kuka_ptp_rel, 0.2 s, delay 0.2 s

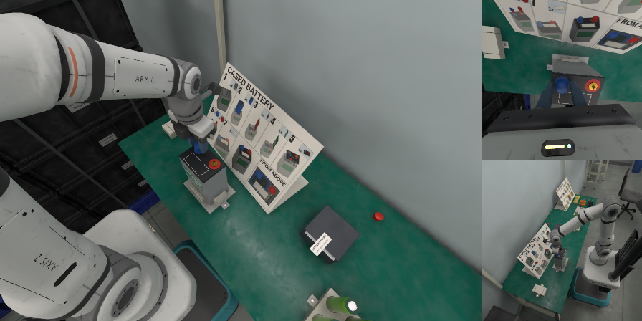R joints -21 5 126 0 50 -165, 411 133 1012, 0 0 -100, 11 -99 0, 33. Torso joints 480. Base. Camera 228 -207 1537, 37 35 -86, 69 -73 0

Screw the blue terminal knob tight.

GRIP(1.4)
